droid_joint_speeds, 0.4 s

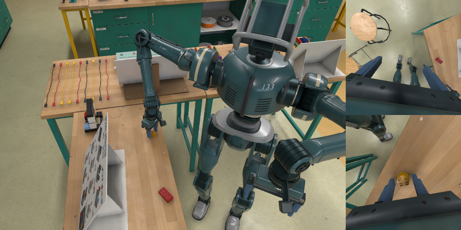R joints 52 106 -105 133 -124 47 -43, 166 -418 22, 0 -2 -100, 99 -13 0, 46. L joints 116 28 -101 73 -68 98 -135, 530 160 371, 0 0 -100, 0 -100 0, 110. Torso joints 492. Base. Camera 969 69 1044, -66 -30 -69, -43 90 1

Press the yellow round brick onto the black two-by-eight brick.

[0.00, -0.02, -0.01, -0.01, -0.01, -0.01, 0.01, 0.95, 0.00, 0.00, 0.00, 0.00, 0.00, 0.00, 0.00, 0.00, 0.000, 0.000, 0.000, 0.000]
